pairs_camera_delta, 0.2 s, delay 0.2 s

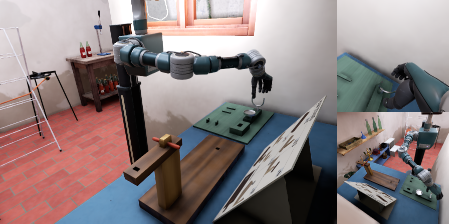R 455 -97 1063, 11 88 45, 70 -39 60, 68, tips 15 6 124, 21 88 126, 4 89 125, -12 89 121, -27 89 109. Camera 525, -7 -90 -42

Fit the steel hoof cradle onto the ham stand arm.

position x=+3 y=-1 z=+3 rotation rx=+0.0 ry=-0.3 rz=-0.1 grip=-1 thumb thumb_x=+0 thumb_y=+0 thumb_z=+0 index index_x=+0 index_y=+0 index_z=+0 middle middle_x=+0 middle_y=+0 middle_z=+0 ring ring_x=+0 ring_y=+0 ring_z=+0 little little_x=-1 little_y=+2 little_z=-1
